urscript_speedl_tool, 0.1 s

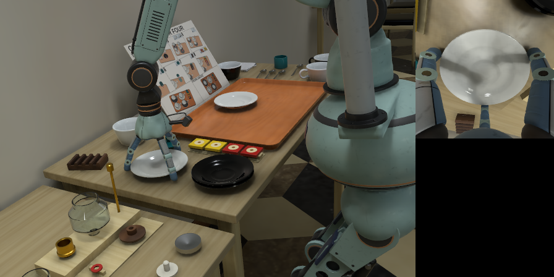R -187 526 1025, 0 100 1, -50 1 -87, 142, tips 0 -88 143, 75 43 145, -75 44 144. Base. Camera 1305, -4 41 91, 99 11 0

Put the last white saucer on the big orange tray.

speedl(in_tool([0.000, 0.000, 0.000, 0.00, 0.00, 0.00]), a=5)
rq_move(0)
set_thumb([0.000, 0.013, 0.009])
set_index([0.000, 0.000, 0.000])
set_middle([0.000, 0.000, 0.000])
set_base([0.000, 0.000, 0.00])
